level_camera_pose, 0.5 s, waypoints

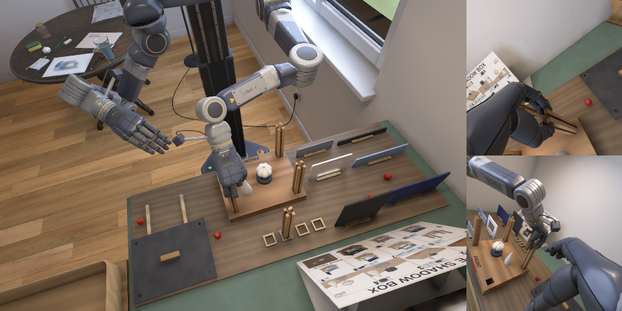R -291 552 481, 41 91 -2, 73 -34 -60, 96, tips 15 -12 123, 21 106 124, 4 106 125, -13 107 122, -28 104 102. L -91 661 365, 0 100 -1, -32 1 95, 18, tips 15 -29 124, 25 -61 125, 7 -62 125, -10 -43 56, -22 -42 51. Base. Camera 1708, -10 80 59, 99 12 0
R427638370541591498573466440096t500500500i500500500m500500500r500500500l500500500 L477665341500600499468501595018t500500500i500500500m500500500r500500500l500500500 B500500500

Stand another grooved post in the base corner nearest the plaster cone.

L477658341500600499468501595035t500511500i499488500m500489500r500501504l500501504
